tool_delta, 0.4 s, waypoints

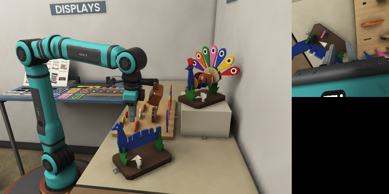R -65 349 727, -5 100 8, 13 -7 99, 30. Camera 1351, -1 35 94, 100 4 0

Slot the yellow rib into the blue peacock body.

R530549521492503558500
